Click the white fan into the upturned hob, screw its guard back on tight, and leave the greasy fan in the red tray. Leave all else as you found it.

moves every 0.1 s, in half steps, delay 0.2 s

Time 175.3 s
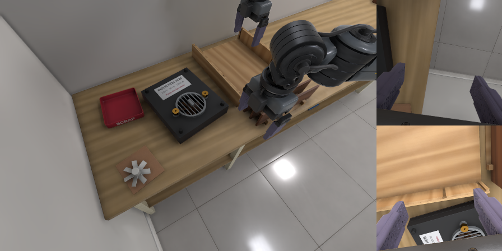C559 R554597410500600500548500412094e556508480 L545599317500600500548500412094e635551316

hold
R500500498
R494502490498504502500
R485504476494508506500
R475504459488514508500
R466504445484520511500
R456504431482526513500
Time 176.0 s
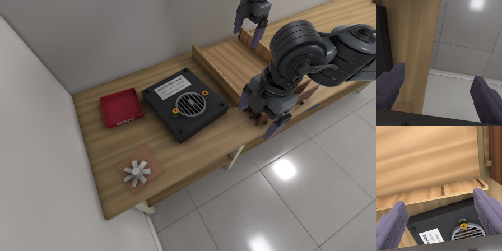C559 R552598406497600497544498410094e556510479 L545599317500600500548500412094e635551316

R444500420477532517500
R433494412473538519500
R423490410471544519500
R413484409469552519500
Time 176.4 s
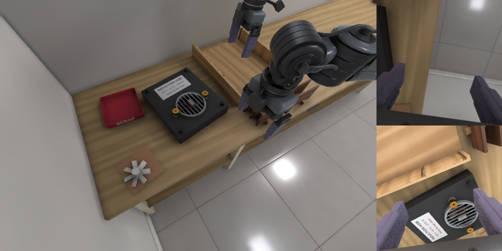C559 R541599390484597484524488404094e556516475 L545599317500600500548500412094e635551316

R405476415467558519500
R400472427465564519500
R398470443465572517500
R401470461466578513500
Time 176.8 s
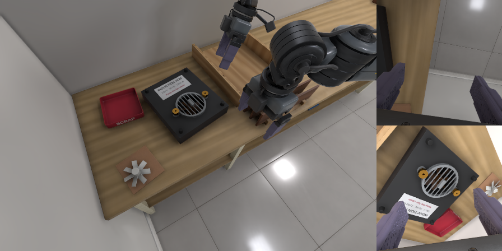C559 R519594369459587473483463409094e558525467 L545599317500600500548500412094e635551316

R405472477466582511500e517542457
R414478497468586507500e521544453
R429488516468588501500e520542451
R443496528468590497500e518536449
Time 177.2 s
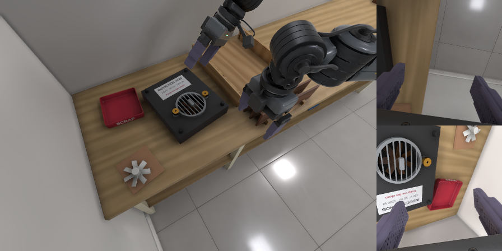C559 R500589364440578482444443439094e562535457 L545599317500600500548500412094e635550316

R457504537470590493500e518532447
R473512541472588489500e516530444
R489518544472586485500e516526444
R501520542475582483500e516522444
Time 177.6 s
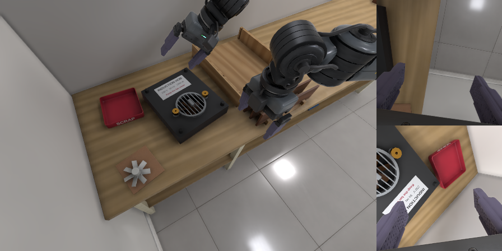C559 R489589371441581508420441509094e566543445 L545599317500600500548500412094e635551316

R509522536475574481500e514518444
R515524528475568479500e514516446
R521526521477564479500e512512448
R526524513477558479500e508508450
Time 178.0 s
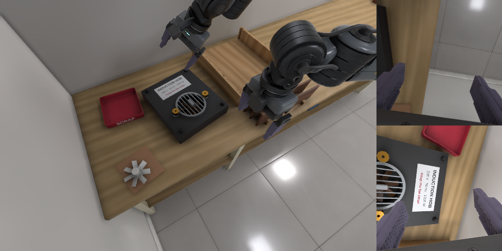C559 R490593378460590519431457558094e571548432 L545599317500600500548500412094e635551316

R530522503477552479500e507506452
R532522497479546481500e507504458
R532522493483538483500e507502462
R530520491485532484500e505500466
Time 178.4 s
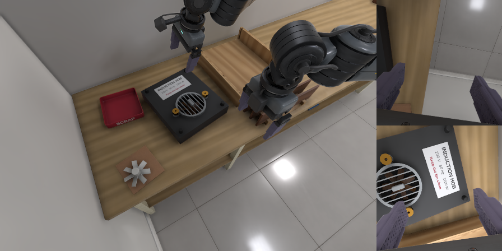C559 R496599380482597514457480588094e573549422 L545599317500600500548500412094e635551316

R526516489484528486500e505500472
R522512489486522488500e505500478
R518510491490516492500e502500484
R512506492494512494500e500498490
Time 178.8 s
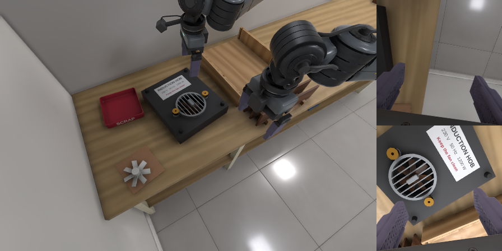C559 R502603378496600504479496598094e575550416 L545599317500600500548500412094e635551316

hold
hold
R500500500
B500498504
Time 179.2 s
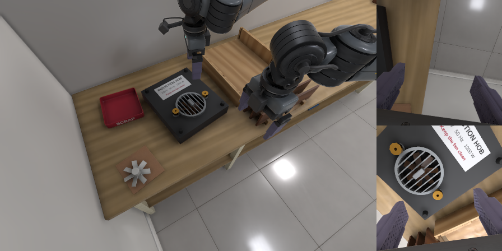C559 R505604377500600500485500599094e575549414 L545599317500600500548500412094e635551316

B499494515
B498488528
B497483541
R500500502 B496478552
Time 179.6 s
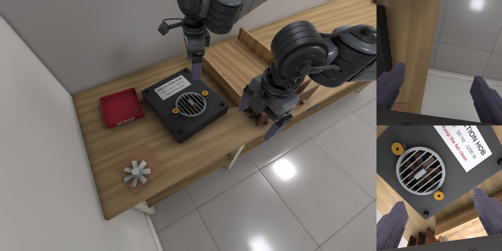C559 R504604373500600500481500598094e572549413 L546599315500600500552500414094e637551318

B496474561
B496471567
B495470572
B495469574
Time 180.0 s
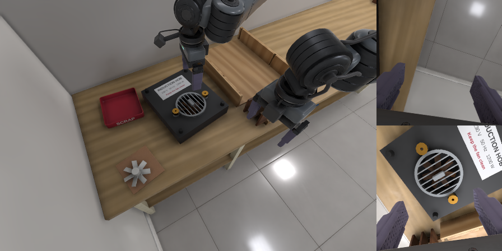C559 R502604358500600500464500593094e562549410 L554599309500600500566500425094e643551328

B496469574
B496470571
B496472565
B496476557
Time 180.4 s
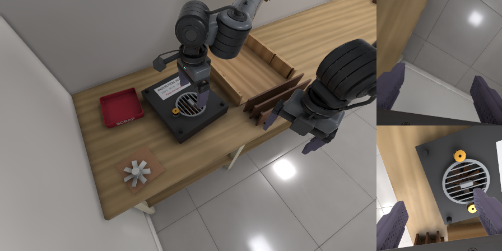C559 R503604341500600500446500584094e551549403 L565599303500600500580500440094e648551341

B497480548
B498485537
B498490524
B499495511
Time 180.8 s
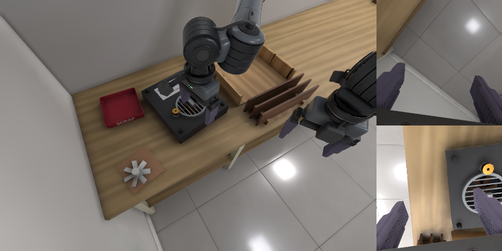C559 R507604327500600500432500573094e544549397 L574599300500600500589500455094e650551350

hold
hold
hold
hold
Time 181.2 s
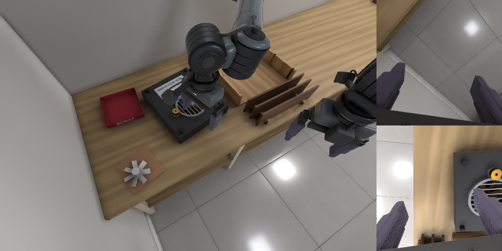C559 R508604325500600500430500572094e543549396 L575599300500600500590500456094e650551351

hold
R493504510
R484508521500500500472e508508519
R472512537500504500500
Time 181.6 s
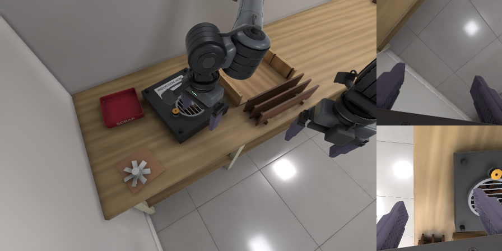C559 R507604326500600500431500572094e543550397 L575599300500600500590500456094e650551351

R461516551500512500500
R449514564500530500500
R443512572500546500500
R443510572500550500500e496506532
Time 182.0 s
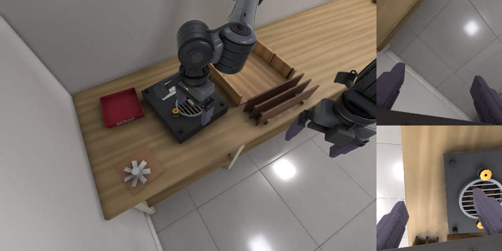C559 R501607334500600500436500577078e544552403 L575599300500600500590500456094e650551351

R450510565502548501500e497506528
R464506548502534501500
R475504529500520500500
R490502513500510500500
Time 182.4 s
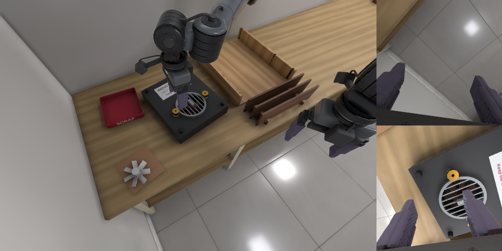C559 R488609350500600500469500595066e543553408 L575599300500600500590500456094e650551351

hold
R500500500
hold
hold
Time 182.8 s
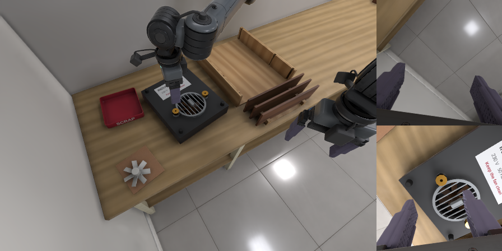C559 R487609352500600500473500596066e543553408 L575599300500600500590500456094e650551351

R500510500e500510500 L500510500e500510500
R500526500e500526500 L500526500e500526500
R501540498e501538498 L502540501e500538500
R500548500e508542493 L500550500e500542500
R500550500e510542490 L500552500e500542500
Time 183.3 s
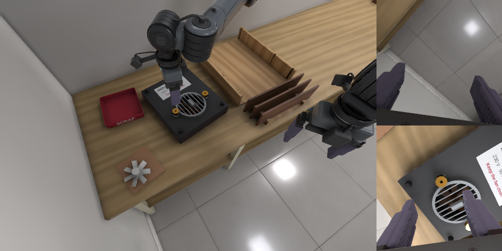C559 R487615352500600500473500596066e544557408 L575604300500600500590500456094e650556351

R500546500e505540494 L500544500e500540500
R500540500e499540502 L500538500e500540500
R499530502e490540510 L500530500e500540500
R500516500e486530515 L500516500e500530500
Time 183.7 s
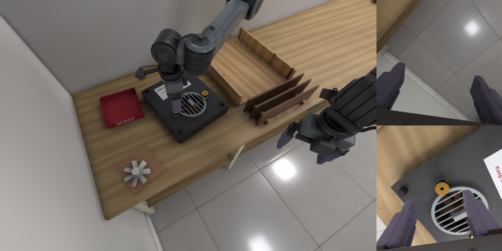C559 R487624352500600500473500596066e545566406 L575614300500600500590500456094e650565351

hold
hold
hold
hold
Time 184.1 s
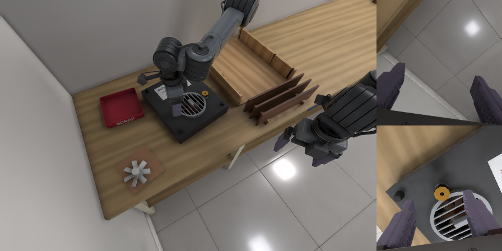C559 R487627352500600500473500596066e543570408 L575617300500600500590500456094e650568351

R500510503500502500470
R499520504
R501534506500502500500
R501542506500504500500
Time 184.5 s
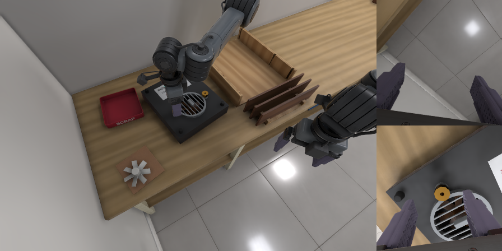C559 R487629352500600500474500597066e545570407 L575617300500600500590500456094e650568351

R502538504
R500526503
R499514502
R500508500
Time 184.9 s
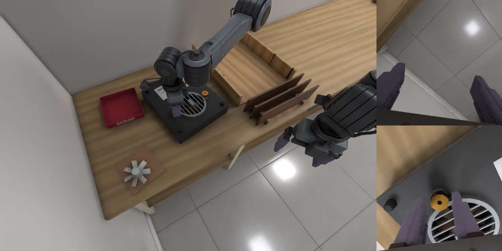C559 R487637353500600500476500597036e552570400 L575617300500600500590500456094e650568351

R500504500
hold
hold
R500500500500500500464
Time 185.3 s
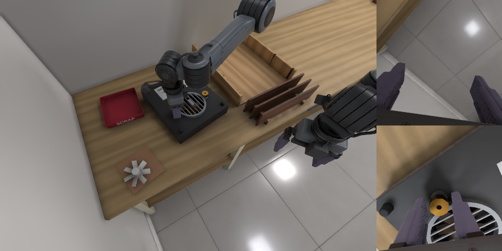C559 R487638353500600500476500597036e553570399 L575617300500600500590500456094e650568351

hold
hold
hold
hold
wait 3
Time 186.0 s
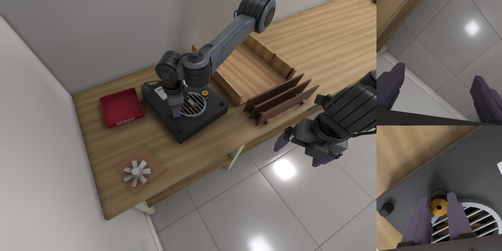C559 R487638353500600500476500597024e553570399 L575617300500600500590500456094e650568351

R500504500500496500500
R500506500500484500500
R500508500500444500500
R500508500500404500500
R500506500500386500500
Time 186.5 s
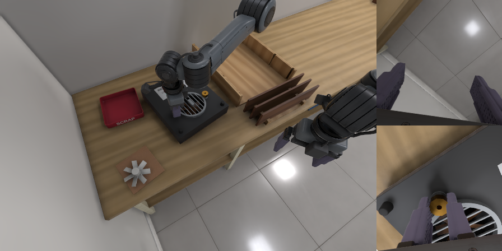C559 R487638353500600500466500594024e553571401 L575617300500600500590500456094e650568351

R500504500500382500500
R500502500500382500500
R500500500500380500500
R500500500500380500500
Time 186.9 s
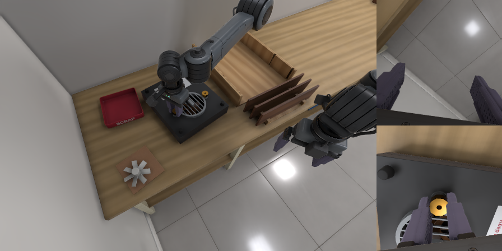C559 R487638353500600500404500526024e554572408 L575617300500600500590500456094e650568351

R500500500500382500500
R500500500500382500500
R500500500500384500500
R500500500500384500500
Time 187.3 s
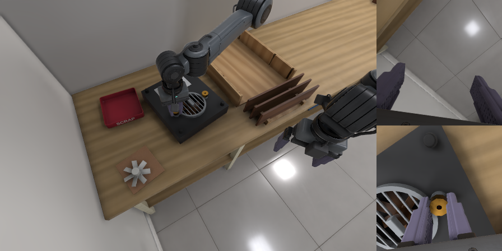C559 R487638353500600500420500440024e555573412 L575617300500600500590500456094e650568351

R500500500500384500500
R502500501500384500500
R502500501500384500500
R502500501500384500500
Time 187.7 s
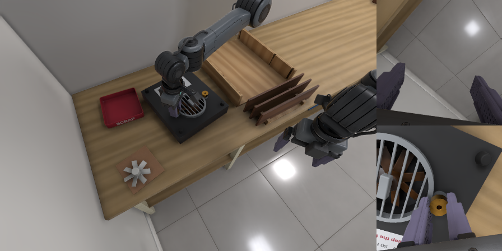C559 R487638353500600500485500401024e554573414 L575617300500600500590500456094e650568351

R502500501500384500500e477496500
R502500501500382500500
R502500501500382500500
R502500501500384500500
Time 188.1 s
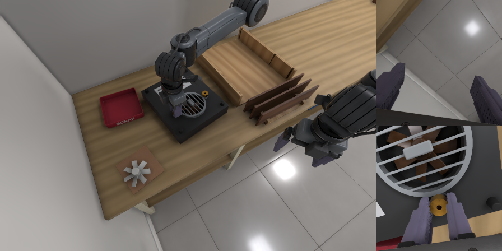C559 R487638353500600500567500426024e550572414 L575617300500600500590500456094e650568351

R502500501500384500500
R502500501500384500500
R502500501500384500500
R502500501500384500500e461488505
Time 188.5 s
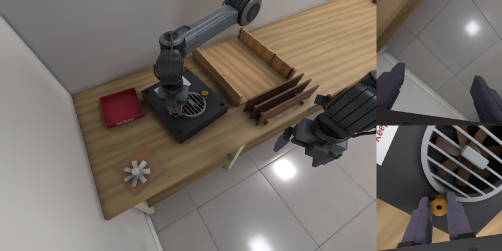C559 R487638353500600500600500506024e542571413 L575617300500600500590500456094e650568351

R502500501500382500500e479494504
R502500501500382500500e497500500
R502500501500384500500e500500500
R502500501500384500500e500500500
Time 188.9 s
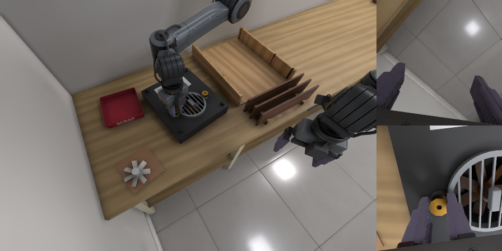C559 R487638353500600500558500581024e537569414 L575617300500600500590500456094e650568351

R502500501500382500500e504502498
R502500501500384500500e503502500
R500500500500392500510e500500500
R500500500500432500500
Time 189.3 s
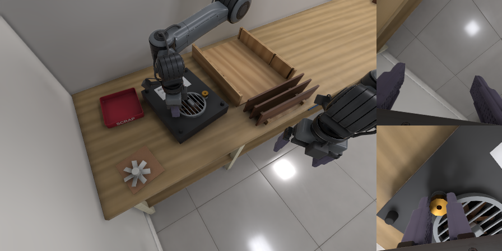C559 R487638353500600500473500596024e537569414 L575617300500600500590500456094e650568351

hold
hold
R502500501500500500500
hold
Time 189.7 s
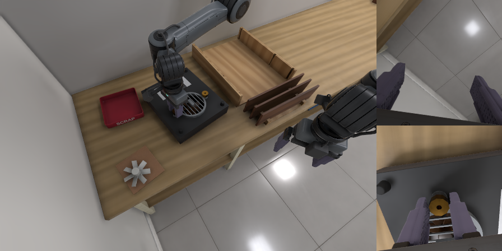C559 R487638353500600500437500578034e536569414 L575617300500600500590500456094e650568351

hold
hold
R498500499500550500500e528508496
R498500499500600500500
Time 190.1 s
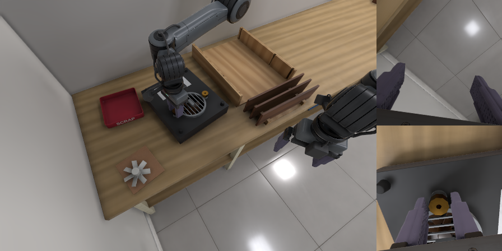C559 R487638353500600500437500577034e537569414 L575617300500600500590500456094e650568351

R503502500500618500500
R500500500500618500500
R499498502500618500500
R500500500502618501500
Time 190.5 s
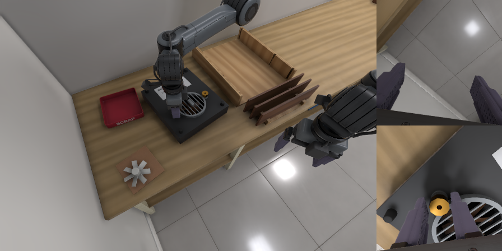C559 R487638353501600500525500597034e546571413 L575617300500600500590500456094e650568351

R501500498502618501500
R500500500500616503500
R500500500499616502500
R500500500500616500500
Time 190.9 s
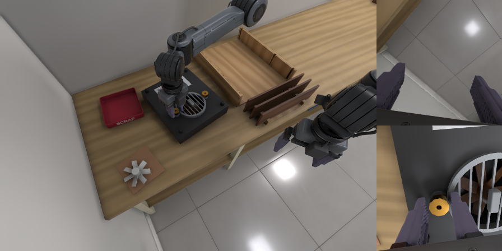C559 R487638353500600500586500551034e552573414 L575617300500600500590500456094e650568351

R500500500500618500500
R500500500500618500500
R500500500500618500500
R498500499500616500500
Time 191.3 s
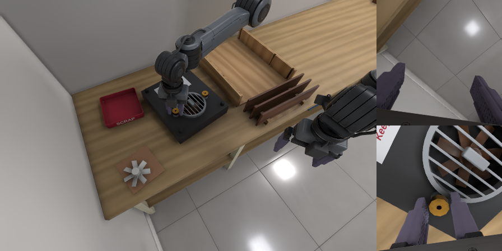C559 R487638353500600500589500454034e555573413 L575617300500600500590500456094e650568351

R500500500500616500500
R500500500502616501500
R500500500502618501500
R497500500500618500500
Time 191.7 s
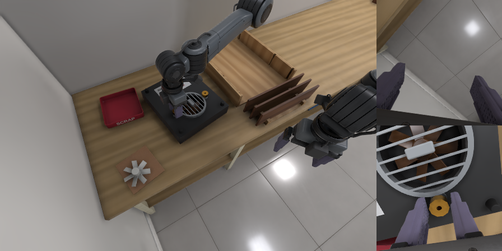C559 R488638353500600500531500405034e555573411 L575617300500600500590500456094e650568351

R500500500500618500500
R500500500500616500500
R500500500500616500500
R500500500500618500500
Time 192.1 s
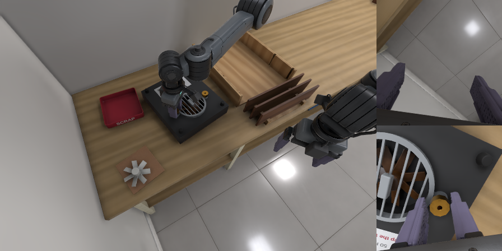C559 R487638353500600500445500417034e554572406 L575617300500600500590500456094e650568351

R500500500500618500500
R500500500501616498500
R500500500501616498500e495492474
R500500500502618501500e498500499
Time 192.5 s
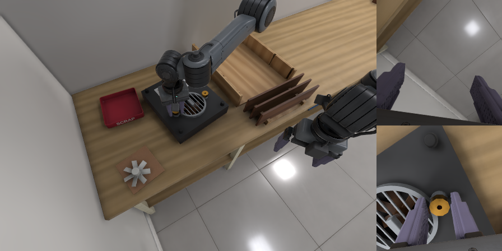C559 R487638353500600500400500502034e553569397 L575617300500600500590500456094e650568351

R500500503502618501500e498502506
R500500500500608500466e498500499
R498500499500568500500
R500500500500524500500
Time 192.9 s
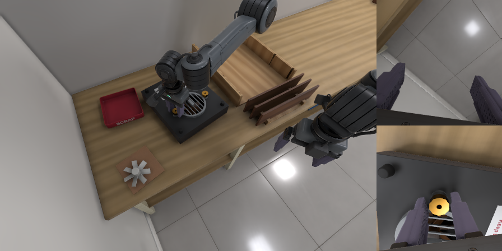C559 R487638353500600500434500575034e553569396 L575617300500600500590500456094e650568351

hold
hold
hold
R500500500500492500500
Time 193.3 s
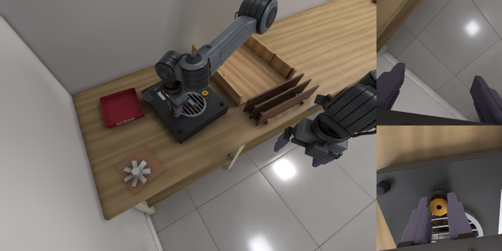C559 R487638353500600500437500578024e553569396 L575617300500600500590500456094e650568351

R500500500500450500500
R500500500500404500500
R500500500500384500500
R500500500500382500500
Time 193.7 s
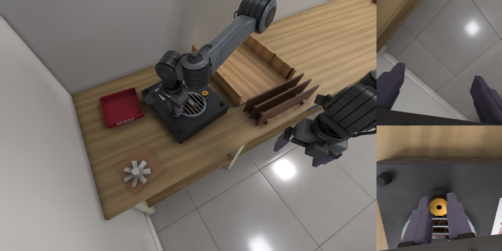C559 R487638353500600500413500550024e553570400 L575617300500600500590500456094e650568351

R500500500500380500500
R500500500500380500500
R500500500500380500500
R501500498500380500500
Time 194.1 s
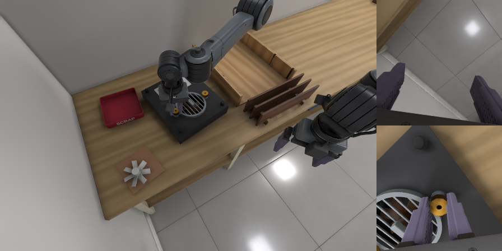C559 R487638353500600500411500453024e554572408 L575617300500600500590500456094e650568351

R501500498500382500500
R503500500500382500500
R503500500500382500500
R502500501500382500500
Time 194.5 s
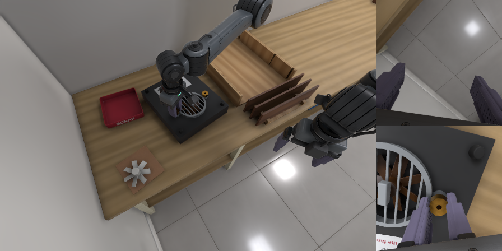C559 R487638353500600500471500404024e555573412 L575617300500600500590500456094e650568351

R502500501500382500500
R502500501500382500500
R502500501500382500500
R502500501500382500500
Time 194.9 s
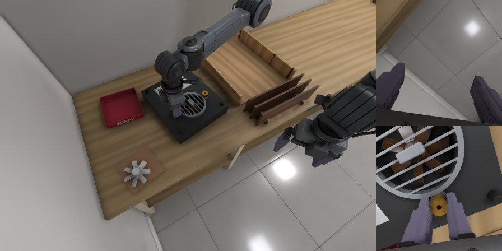C559 R487638353500600500557500418024e554573414 L575617300500600500590500456094e650568351

R502500501500382500500
R502500501500384500500e476496499
R502500501500384500500
R500500503500382500500
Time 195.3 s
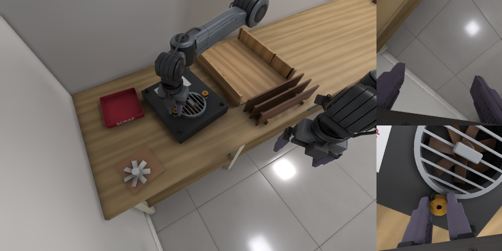C559 R487637353500600500600500493024e550573413 L575617300500600500590500456094e650568351

R500500503500382500500
R500500503500382500500
R499500502500382500500
R499500502500382500500e461488505
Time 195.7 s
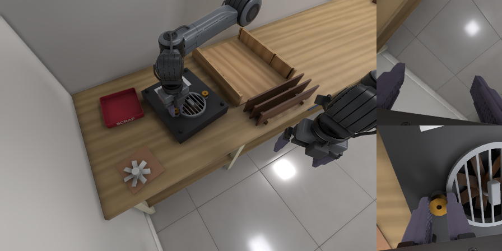C559 R487637353500600500559500581024e543571413 L575617300500600500590500456094e650568351

R499500502500382500500e478494506
R499500502500384500500e493498502
R499500502500384500500e500502500
R500500500500390500510e497500500
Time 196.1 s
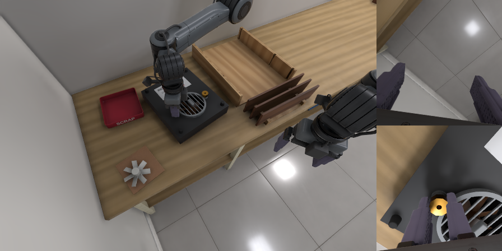C559 R487637353500600500474500597024e538569414 L575617300500600500590500456094e650568351

R500500500500430500500
hold
hold
hold
